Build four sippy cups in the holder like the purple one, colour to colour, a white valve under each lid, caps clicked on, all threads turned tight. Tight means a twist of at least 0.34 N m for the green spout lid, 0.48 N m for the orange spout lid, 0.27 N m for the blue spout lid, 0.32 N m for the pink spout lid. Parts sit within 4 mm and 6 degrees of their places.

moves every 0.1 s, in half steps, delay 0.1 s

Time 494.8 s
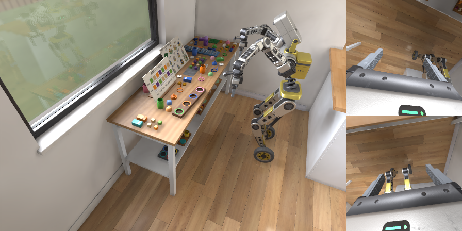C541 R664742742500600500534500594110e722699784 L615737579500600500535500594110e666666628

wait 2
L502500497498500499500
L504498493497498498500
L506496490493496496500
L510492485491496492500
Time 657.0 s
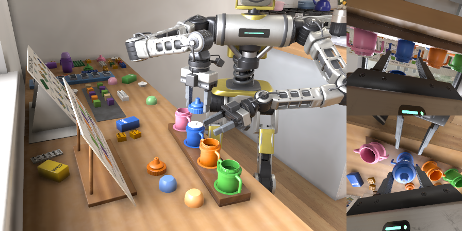C525 R521601479500600499575500434059e470562527 L532620482412532466536500407067e652592501

hold
R497516496 L483506490
R495534491 L463512481500502500500
R492542489 L455516478
R493542491 L457516482
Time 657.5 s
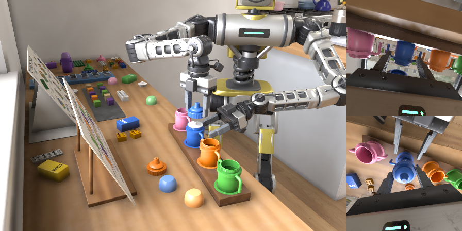C525 R520607477500600500575500434059e470565527 L526623478411532467535500406067e645593500

R497536494 L464514485
R500528498 L470510488
R500522500 L483506494
R500516500 L494502499
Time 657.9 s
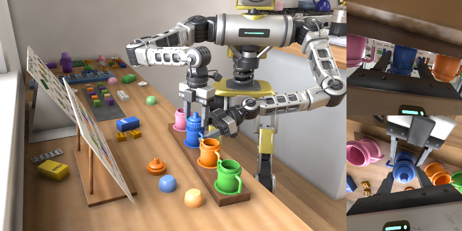C525 R520614476500600499575500434059e470567528 L519625476411532467535500406067e639593500

R500508500
hold
hold
L502500500500500500460
L502500500500500500460
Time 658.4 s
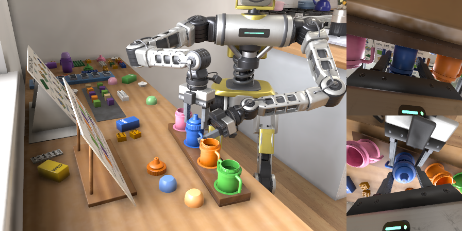C525 R520615476500600499575500434059e470568528 L519625476411532467535500406067e638593500

L500500500500500500460
L500500498500500498490
L500500498500500500490
L500500498500500500490
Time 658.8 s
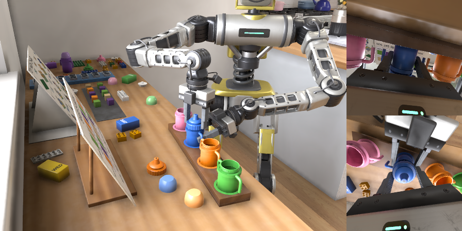C525 R520615476500600499575500434059e470568528 L519625476411533467535500406057e638593500

hold
hold
hold
hold
R500504500500542500500
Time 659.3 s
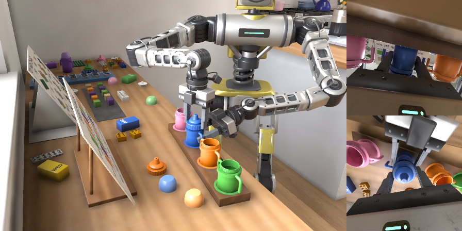C525 R520615476500600499575500434059e470568528 L519625476411532467535500406057e638593500

R500504500500584500500
R500504500500600500500
R500504500500602500500e500504500
R500504500500602500500
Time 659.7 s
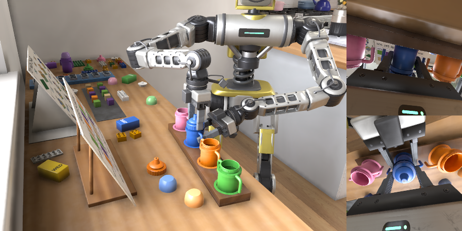C525 R520615476500600500516500401059e470569528 L519625476411532467535500406057e638593500

R500504500498600500500
R500502500498600500500
R500504500498602500500
R500504500500602500500
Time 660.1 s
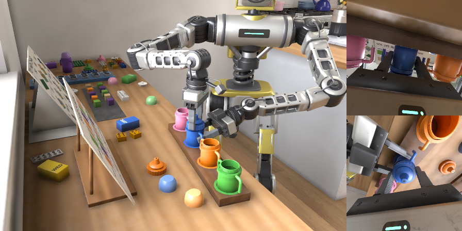C525 R520615476500600500452500413059e471571528 L519625476411532467535500406057e638593500

R500504500500602500500
R500504500498602500500e500504502
R500504500498600500500
R500504500498600500500
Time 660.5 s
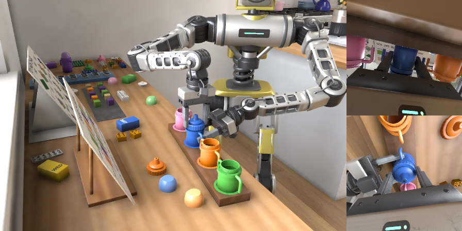C525 R520615476500600500404500471059e471572528 L519625476411532467535500406057e638593500

R500504500500602500500
R500504500500602500500
R498504500500600500500
R498504500498600502500
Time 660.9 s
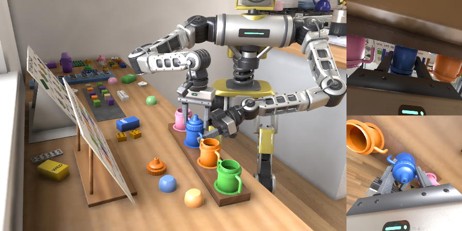C525 R520615476500600500411500545059e472575528 L519625476411532467535500406057e638593500

R498504500500602502500e498496500
R498504500500602500500e496488499
R498504500500602500500
R498504500500602502500 L500500500
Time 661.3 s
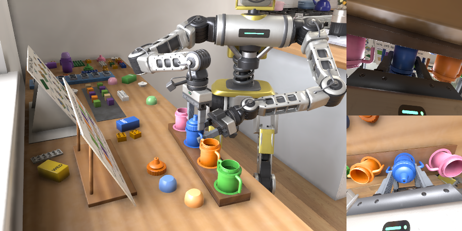C525 R520615476500600499476501597059e472575528 L519625476411533467535500406057e638593499

R498504500500598502500
R498504500500578500500
R498502500500554500500e500502502
R498502500500534502500
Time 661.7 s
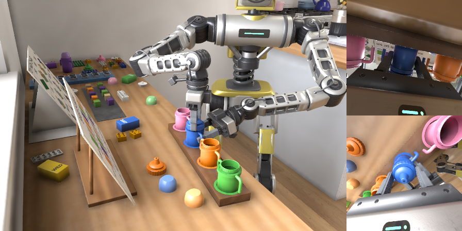C525 R520615476500600500529500596059e473577528 L519625476411533467535500406057e638593499

R498504500500520502512
R498502502500510502500
R500500500
hold
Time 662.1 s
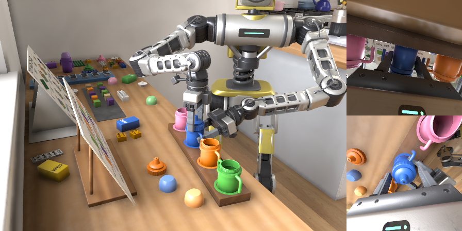C525 R520616476499600500542501591071e473577528 L519625476412533467535500406057e638593499

R500500500500492500500
R500500500500456500500
R500500500500418500500
R500500500500402500500
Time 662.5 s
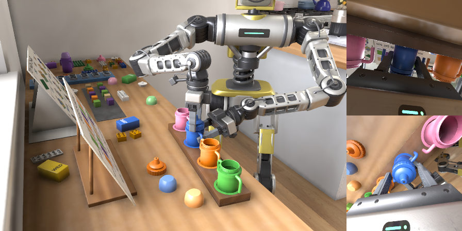C525 R520616476499600499511501599071e473577528 L519625476411533467535500406057e638593500

R500500500500398500500
R500500500500398500500
R500500500502398502500e494484499
R500500500502396502500
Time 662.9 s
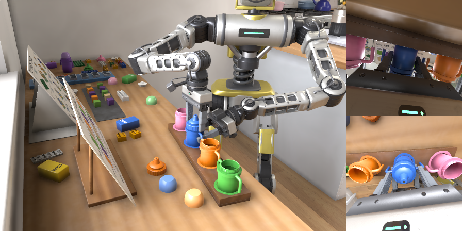C525 R520616476500600499446500584071e472575528 L519625476411533467535500406057e638593500

R500500500500396500500
R500500500500398500500
R500500500500398500500
R500500500500398500500
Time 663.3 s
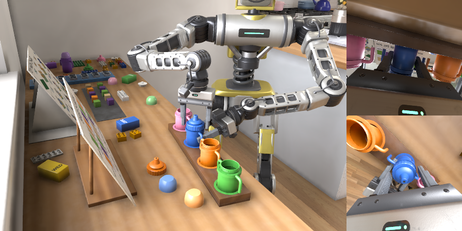C525 R520616476500600499402500521071e471572528 L519625476411533467535500406057e638593499

R500500500500398502500
R500500500500398502500e496484499
R500500500502396500500
R498500500502396500500
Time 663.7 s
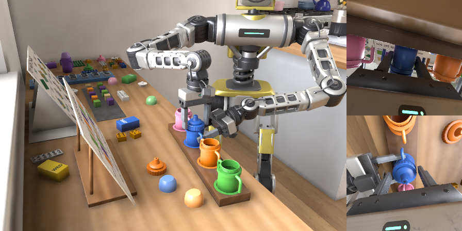C525 R520616476499600499416499446071e471570528 L519625476411533467535500406057e638593499

R500500500500398500500
R500500500500398502500
R500500500500398502500
R500500500500398500500
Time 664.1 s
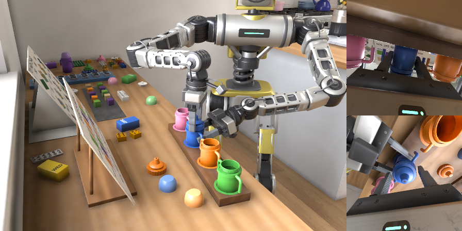C525 R520616476499600500479500402071e470569528 L519625476411533467535500406057e638593499

R500500500500396500500
R500500500500396500500
R500500500500398500500e498486498
R500500500500398502500
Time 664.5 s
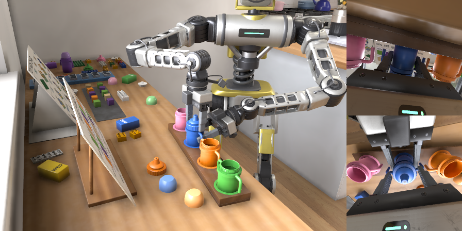C525 R520616476500600500562500422071e470567528 L519625476411533467535500406057e638593499

R500498500500402502500
R500500500502422500500
R500500500500444500500
R500500498500466500500
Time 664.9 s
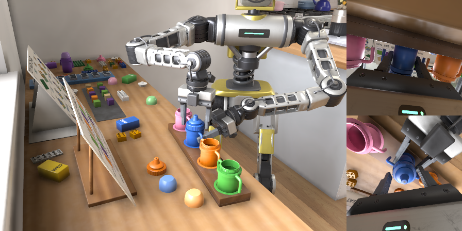C525 R520616476499600500594500466071e470566528 L519625476411533467535500406057e638593499

R500500500500482500500
R500500500500492500500
hold
hold
